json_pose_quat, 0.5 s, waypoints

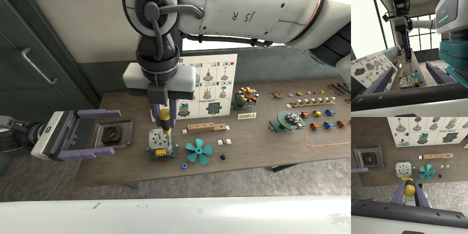R 345 23 1054, 0 0 -100, -12 -99 0, 29. L 327 177 1038, 9 -99 -6, -100 -9 0, 113. Base. Head -1 54. Camera 143 -1 1354, 59 -1 -81, -2 -100 0
{"right": {"position": [0.345, 0.023, 1.054], "rotation": [0.002, 0.998, -0.058, -0.001], "gripper": 0.029}, "left": {"position": [0.327, 0.177, 1.038], "rotation": [0.463, 0.537, -0.490, 0.507], "gripper": 0.113}, "base": [0.000, 0.000, 0.000], "head": [-0.017, 0.942]}

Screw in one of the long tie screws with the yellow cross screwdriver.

{"right": {"position": [0.345, 0.021, 1.051], "rotation": [0.001, 0.801, -0.598, -0.003], "gripper": 0.000}, "left": {"position": [0.328, 0.178, 1.038]}}
